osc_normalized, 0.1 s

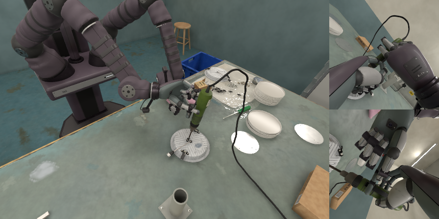R 797 155 208, 98 18 -9, -18 98 5, 28, tips 14 22 144, 23 65 139, 4 66 138, -9 33 71, -22 32 63. L 712 102 150, 46 -89 0, -89 -46 0, 0, tips 35 -89 106, 29 -115 141, 5 -31 67, -8 -29 61, -21 -30 57. Camera 1018 -223 596, -51 50 -70, 65 75 6

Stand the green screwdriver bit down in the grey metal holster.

[0.001, 0.002, -0.004, 0.000, 0.000, 0.000, 0.76, 0.000, 0.000, 0.000, 0.000, 0.000, 0.000, 0.000, 0.000, 0.000, 0.000, 0.000, 0.000, 0.000, 0.000, 0.000, 0.004, 0.001, -0.001, 0.000, 0.000, 0.000, 1.00, 0.000, 0.000, 0.000, 0.000, 0.000, 0.000, 0.000, 0.000, 0.000, 0.000, 0.000, 0.000, 0.000, 0.000, 0.000]
